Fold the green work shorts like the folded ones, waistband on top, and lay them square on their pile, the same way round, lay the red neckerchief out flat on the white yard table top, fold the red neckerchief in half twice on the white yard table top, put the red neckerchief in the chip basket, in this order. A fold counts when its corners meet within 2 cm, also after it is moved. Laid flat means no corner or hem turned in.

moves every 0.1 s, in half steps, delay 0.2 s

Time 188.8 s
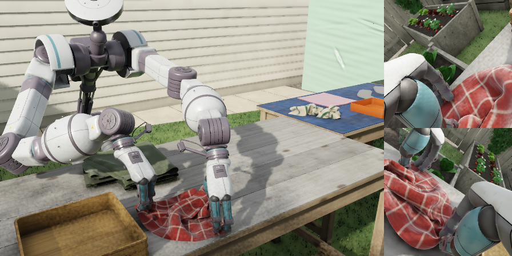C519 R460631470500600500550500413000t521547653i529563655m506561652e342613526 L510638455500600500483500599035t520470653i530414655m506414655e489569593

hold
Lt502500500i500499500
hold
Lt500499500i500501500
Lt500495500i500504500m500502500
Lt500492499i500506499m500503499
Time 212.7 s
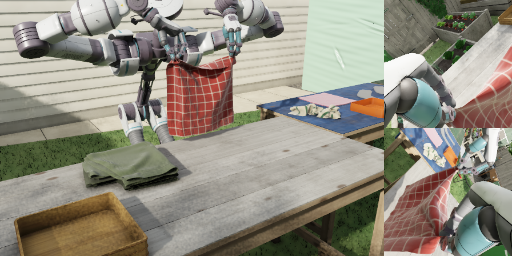C519 R483542604520591465590497544000t519547653i529562655m506562653e343524599 L544545638504600492477508597000t523449651i530431655m506436652e615522750

hold
hold
hold
hold
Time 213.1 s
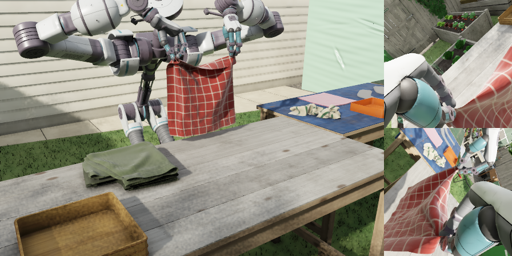C519 R483542604520591465590497544000t519547653i529562655m506562653e343524599 L544545638504600492477508597000t523449651i530431655m506436652e615522750

hold
hold
hold
hold
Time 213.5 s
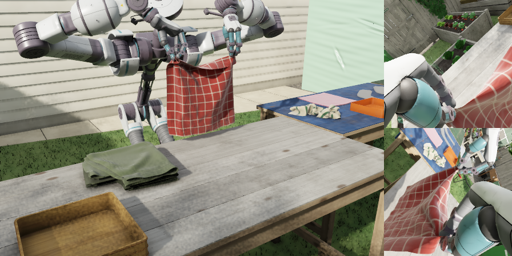C519 R483542604520591465590497544000t519547653i529562655m506562653e343524599 L544545638504600492477508597000t523449651i530431655m506436652e615522750

hold
hold
hold
hold
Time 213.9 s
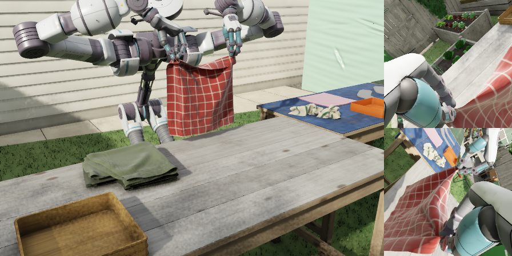C519 R483542604520591465590497544000t519547653i529562655m506562653e343524599 L544545638504600492477508597000t523449651i530431655m506436652e615522750

hold
hold
hold
hold
